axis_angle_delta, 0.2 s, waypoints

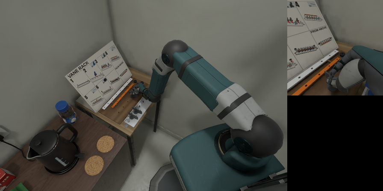R 653 199 59, 34 63 -70, 88 -48 0, 1, tips 15 35 124, 16 57 125, 7 44 72. Base. Camera -9 342 878, 59 -20 -79, -32 -95 0

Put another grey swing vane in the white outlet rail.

position: -1.0 -0.2 1.8; rotation: 0.34 0.36 0.87 0.1; gripper: 0.0; thumb: 0.1 0.6 -0.1; index: 0.1 -0.6 -0.2; middle: 0.0 0.0 -0.3
base: 0.0 0.0 0.0
